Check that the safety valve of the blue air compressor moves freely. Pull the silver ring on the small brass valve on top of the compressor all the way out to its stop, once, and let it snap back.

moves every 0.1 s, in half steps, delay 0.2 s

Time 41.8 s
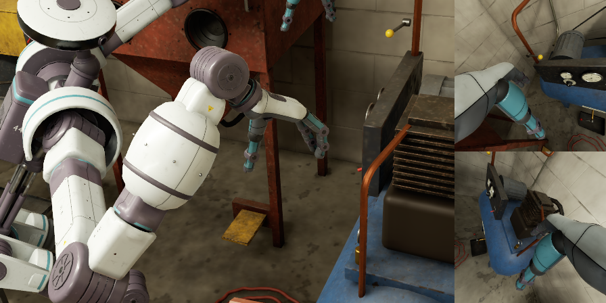C532 R511673519500600500595500531119t521486652i530630654m506630655e416696464 L540669682500600500405500469119t522514652i530370654m506370654e442658755

hold
R500506504500502498500t500503501i500497501m500496500
R503514510500506496500t500507501i500493501m500493500
R506530520499514492500t500510501i500490501m500490500
R511548531499524486500t500511500i500490500m500489500
R516562539498528482500t500510500i500490500m500489500
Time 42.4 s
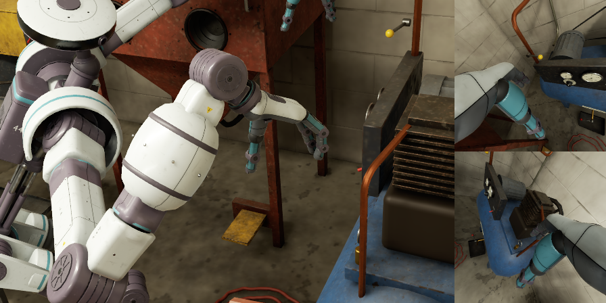C532 R511674520502600500596498529112t521492653i530624655m506625654e416696464 L540669682500600500405500469119t522514652i530370654m506370654e442658754

R518566541500530480500t500510500i500490500m500489500
R522568538500530480500t500510500i500490500m500489500
R523568536500530480500t500511500i500490500m500489500
R527568532498530480500t500512500i500489500m500489500
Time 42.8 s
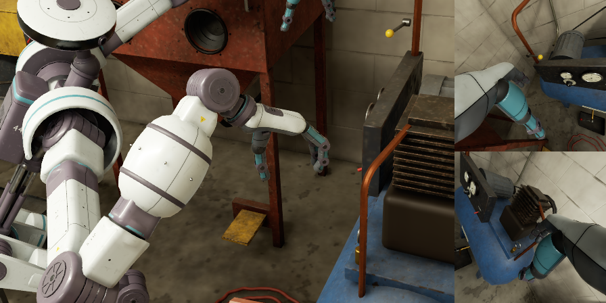C532 R515687528513599497599487509085t521505653i530610655m506611654e411700463 L540669682500600500405500469119t522514652i530370654m506370654e442658754

R531566527498530478500t500511500i500489500m500489500e496494500
R536566523498530478500t500508500i500496500m500495500e502486500
R540566516500530480500t500502500i500496500m500496500
R545562508500530480500t500502500
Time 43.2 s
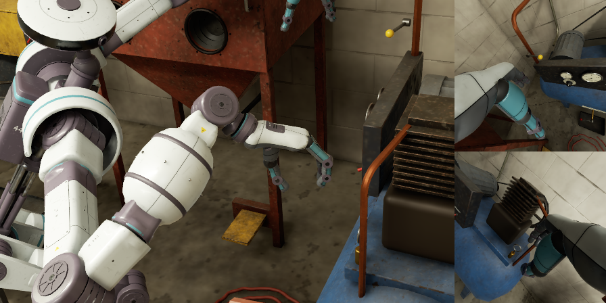C532 R521700533526596492596473488058t521518653i530597655m506597655e408702463 L540669682500600500405500469119t522514652i530370654m506370654e442658754

R548560500498530480500t500501500i500496500
R548550494498528482500t500507499i500493499m500497499
R543540490499524486500t500499500i500499500m500499500
R531526489497516488500t500499500i500502500
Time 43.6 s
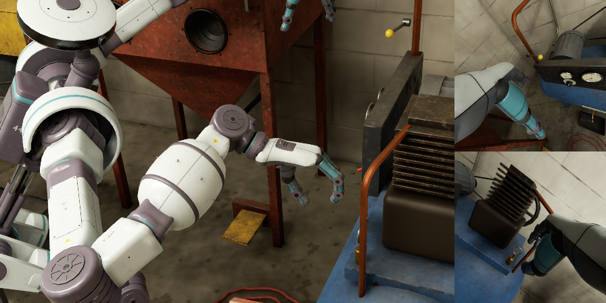C532 R531713534536592485587461469052t522521653i530594655m506595654e413699464 L540669682500600500405500469119t522514652i530370654m506370654e442658754

R519516492497510492500t500498500
R510508495500506496500m500501500
hold
hold
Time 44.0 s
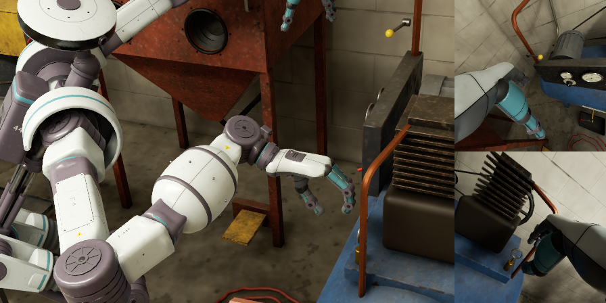C532 R537718532541589480580455460052t521522653i530594655m506594654e418696465 L540669682500600500405500469119t522514652i530370654m506370654e442658754

R502500500i500499500
R508504497t500504500i500496500m500496500
R516512497t500507500i500492500m500493500
R529526493t500510500i500490500m500490500
R541536490t500510500i500489500m500489500
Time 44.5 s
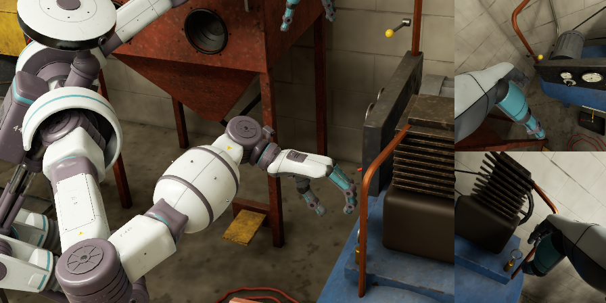C532 R538718532541589480579455460050t522522653i530593655m506594654e419696465 L540669682500600500405500469119t522514652i530370654m506370654e442658755

R545544488t500509500i500494500m500489500
R541548488t500508500i500494500m500495500
R531542489t500502500i500496500m500496500
R521534492t500502500
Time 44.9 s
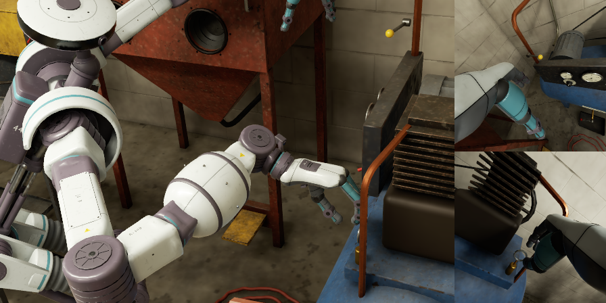C532 R545725530540589480580455460026t522534653i530581655m506581655e422695466 L540669682500600500405500469119t522514652i530370654m506370654e442658754

R514524495i500498499
R508516497t500506499i500495499m500497499
R504508498t500501500i501500500m499500500
Rt500501500i500499500m500499500
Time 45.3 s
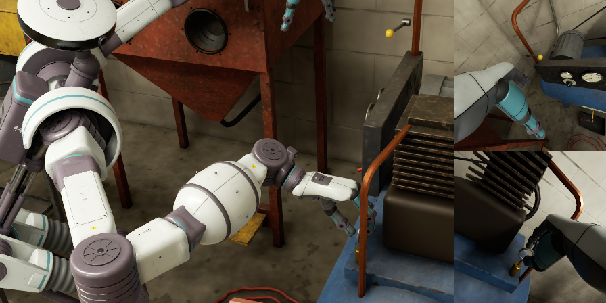C532 R550732528540589480580455460018t522538653i530577655m506577655e424695467 L540669682500600500405500469119t522514652i530370654m506370654e442658754

Rt499499501i500502501m500501501
Ri500501500m500501500
Ri500499500m500498500
Rt500504500i500495500m500494500
Rt500506500m500495500
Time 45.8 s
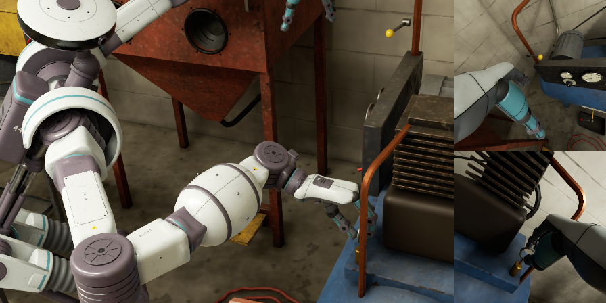C532 R551733528541589480580455460016t521539653i530576655m506576655e424695467 L540669682500600500405500469119t522514652i530370654m506370654e442658754

Rt500506500i500495500m500494500
Rt500505500i500494500m500494500
Rt500505500i500494500
Rt500505500i500495500m500500499
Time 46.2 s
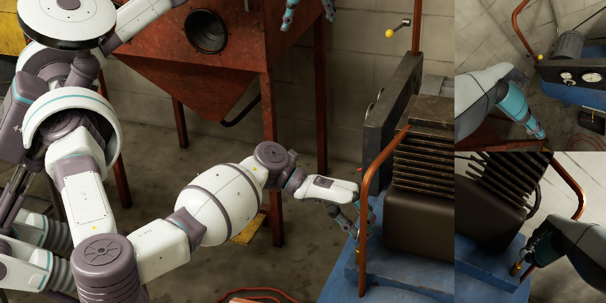C532 R551733528541589480580455460004t521545654i530570655m506570655e424695467 L540669682500600500405500469119t522514652i530370654m506370654e442658754

Rt500502499i500497499m500497499
Rt501509497i499492497m501495498
R498496502t502517493i499486494m501492497
R498490502t503522490i499483492m501490495
R498484502
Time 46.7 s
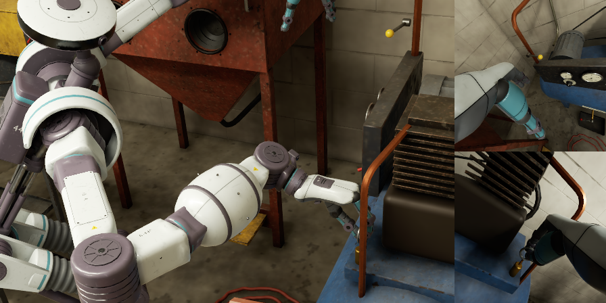C532 R551733528541589480579455460000t522550653i530567655m506568655e424695467 L540669682500600500405500469119t522514652i530370654m506370654e442658754

R496478502t502521491i499483493m500490495
R496478502
R496478502m501491496
Ri500484493
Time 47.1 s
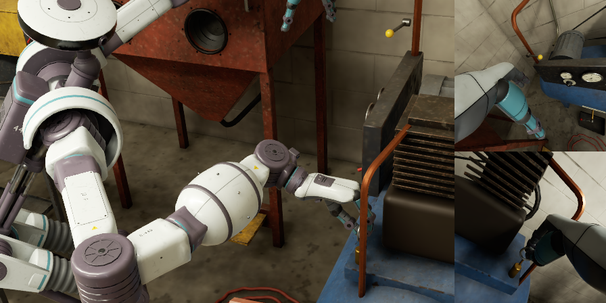C532 R551732528540589480580455460000t522552652i530565654m506566654e424695467 L540669682500600500405500469119t522514652i530370654m506370654e442658754

hold
hold
R494478505t501512496i499492497m500496498
R494474505t499500500i499500500m499500500
R494468505t499500500i499501500m500501500
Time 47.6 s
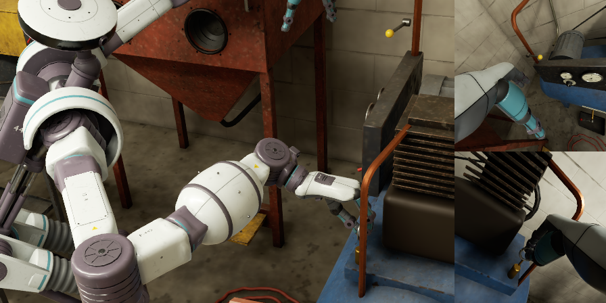C532 R551731528540589480580455460000t522551652i531564654m506565654e424695467 L540669682500600500405500469119t522514652i530370654m506370654e442658754

R494466503t500501499
R496466500t500504498i500499499m500501499
R498470500t500501499i500502500m500503500
R494464505t500494500i500508500m500507500
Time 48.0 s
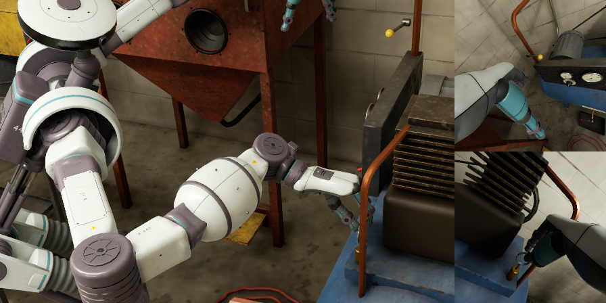C532 R551727528541589480579454460000t521547653i530566655m506566655e424695467 L540669682500600500405500469119t522514652i530370654m506370654e442658754

R485456509498502500500t500490500i500510500m500510500
R469450515t500488501i500512500m500511500
R456448520t500487500i500511500m500511500
R442450527t500488500i500511500m500511500
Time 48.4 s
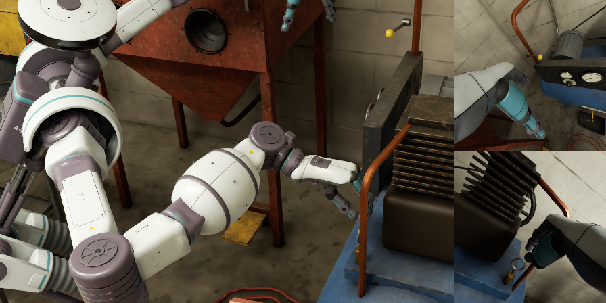C532 R549719529541589479579454460008t522544652i530572654m506573654e425694467 L540669682500600500405500469119t522514652i530370654m506370654e442659754

R433456534t500488500i500511500m500511500
R425464539t500488500i500511500m500511500
R423470537500500502500t500488500i500511500m500511500e494496497
R433480532t500488500i500511500m500511500e496492496
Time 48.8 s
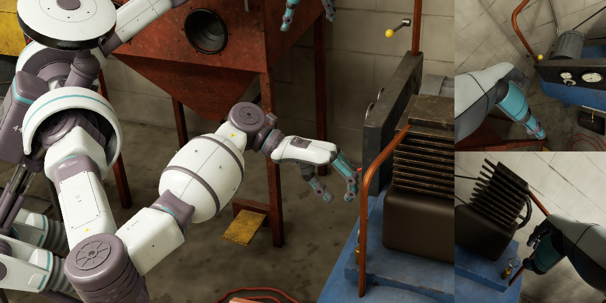C532 R538709534541589479579454460037t522529653i530586654m506587654e423695466 L540669682500600500405500469119t522514652i530370654m506370654e442658755

R444488527t500489500i500511500m500511500
R462494520t500489500i500511500m500511500
R477496512t500489500i500511500m500511500
R490500505t500488500i500511500m500511500
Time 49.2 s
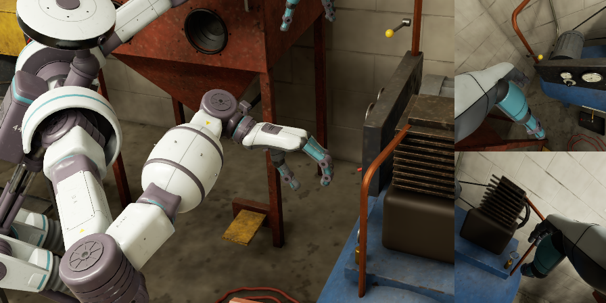C532 R524704541541589479579454460066t521514653i530601654m506601654e422694466 L540669682500600500405500469119t522514652i530370654m506370654e442658755

Rt500489500i500510500m500510500
Rt500494500i500507500
hold
hold
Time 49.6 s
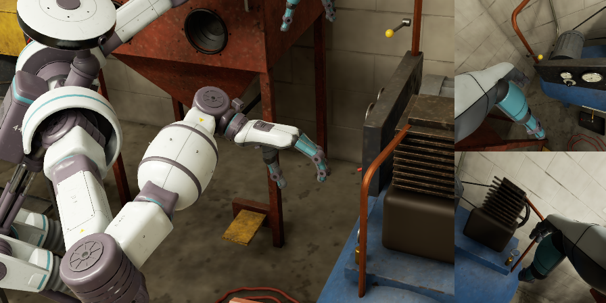C532 R521704543540589479579454460094t521500653i530615654m506615654e422694466 L540669682500600500405500469119t522514652i530370654m506370654e442658755

hold
hold
hold
hold
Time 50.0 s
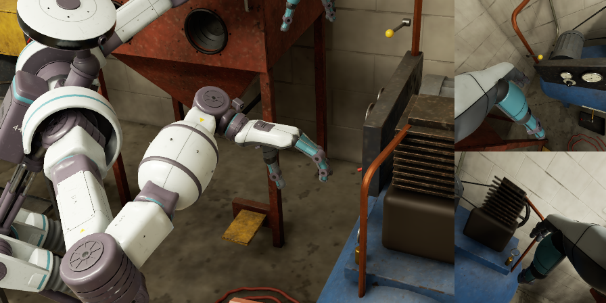C532 R521704543540589479579455460100t521497653i530618654m506618654e422694466 L540669682500600500405500469119t522514652i530370654m506370654e442658755

hold
hold
hold
hold
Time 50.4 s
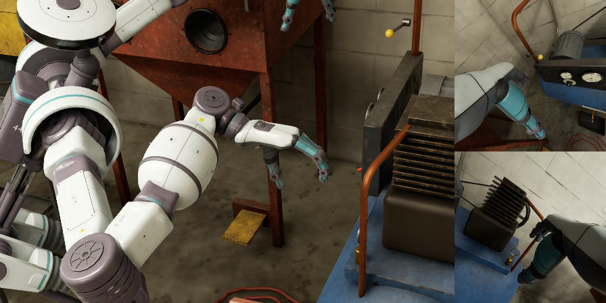C532 R521704543540589479579455460100t521497653i530618654m506618654e422694466 L540669682500600500405500469119t522514652i530370654m506370654e442658755

done
